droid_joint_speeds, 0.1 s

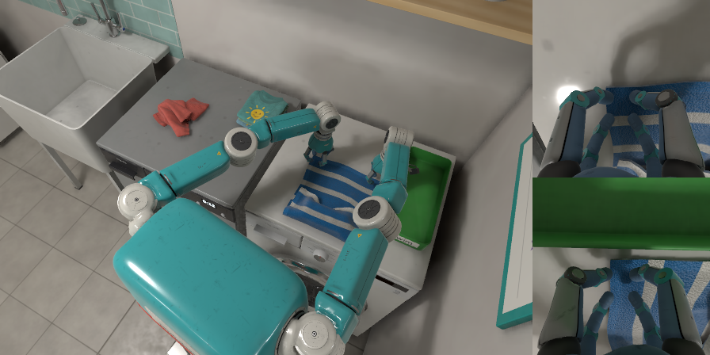R joints 103 20 -113 22 -50 85 52, 650 -182 877, -1 0 -100, -82 57 0, 32, tips 0 -24 122, 23 0 121, 0 22 122, -23 0 121. L joints 103 7 -87 21 -74 89 -1, 608 37 874, -1 0 -100, 82 -57 -1, 31, tips 0 23 122, 22 0 121, 0 -22 121, -21 0 121. Torso joints 331. Base. Camera -111 -249 1871, 45 32 -83, 59 -81 1

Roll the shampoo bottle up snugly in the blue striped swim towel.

[-0.05, 0.02, 0.00, 0.11, -0.02, -0.11, 0.05, 0.69, 0.000, 0.000, 0.000, 0.000, 0.000, 0.000, 0.000, 0.000, 0.000, 0.000, 0.000, 0.000, -0.10, 0.13, -0.03, 0.32, -0.03, -0.13, 0.15, 0.69, 0.000, 0.000, 0.000, 0.000, 0.000, 0.000, 0.000, 0.000, 0.000, 0.000, 0.000, 0.000, 0.000, 0.000, 0.000, 0.00]
